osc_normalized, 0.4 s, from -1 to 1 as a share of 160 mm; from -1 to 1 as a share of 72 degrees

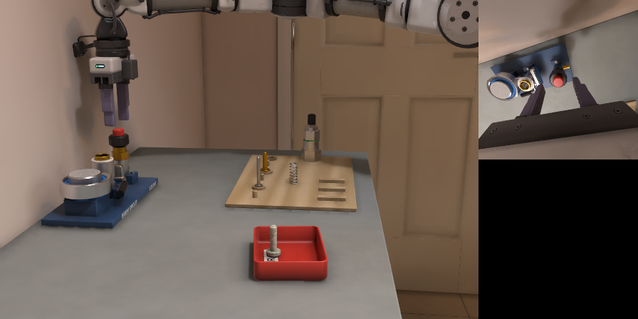R 902 -33 150, 0 0 -100, -6 -100 0, 54. Base. Camera 474 1038 360, 16 -95 -26, -99 -16 -2

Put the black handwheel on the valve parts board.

[-0.002, 0.001, -0.197, 0.000, 0.000, 0.000, 0.01, 0.000, 0.000, 0.000]
